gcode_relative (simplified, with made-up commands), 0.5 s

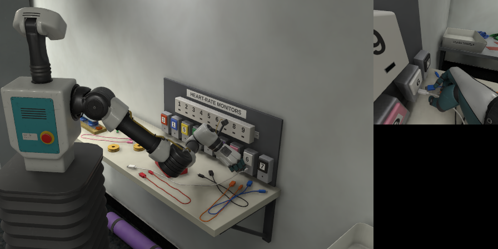R 320 -694 942, 37 -38 -85, -72 -70 0, 12, tips 15 28 124, 15 66 125, 7 44 74, -10 41 65, -22 39 59. Base. Camera -1241 -591 1829, 91 8 -41, 9 -100 1

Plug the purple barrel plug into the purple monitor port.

G91 G1 X-16.9 Y16.4 Z19.1 A0.0 B0.0 C0.0 S12.2
